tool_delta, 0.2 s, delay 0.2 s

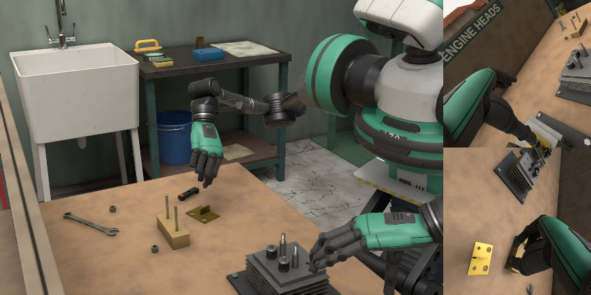R -53 552 1140, -28 96 -6, 35 5 -93, 8, tips 15 30 125, 15 63 125, 6 44 74, -9 40 66, -21 39 60. L 188 476 653, -35 94 5, 91 35 -22, 96, tips 15 12 123, 21 -106 124, 4 -106 125, -13 -107 122, -28 -104 102. Base. Camera 1441, -1 38 92, 100 2 0

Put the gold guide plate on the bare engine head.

R520482546480483461499t500500500i500501500m500500500r500500500l501500500 B500500500
